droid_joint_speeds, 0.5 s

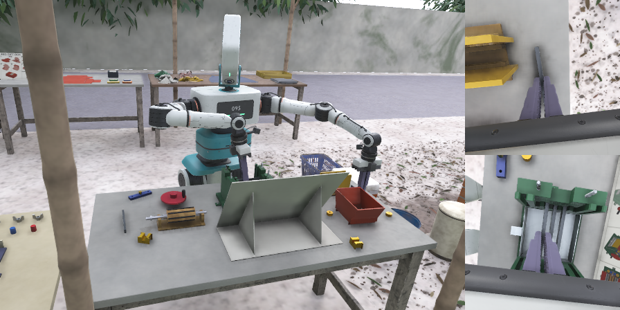R joints 103 39 -98 117 -82 73 -1, 400 -85 113, 5 20 -98, 97 -22 0, 7. L joints 92 42 -110 43 105 -78 -11, 587 460 19, 0 0 -100, 18 98 0, 7. Torso joints 291. Base. Camera 1504 -815 748, -80 48 -37, 49 87 5

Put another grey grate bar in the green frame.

[-0.03, 0.00, -0.05, 0.00, -0.04, -0.05, -0.01, 0.83, 0.00, -0.01, 0.00, -0.01, 0.00, 0.00, 0.00, 1.00, 0.000, 0.000, 0.000, 0.000]
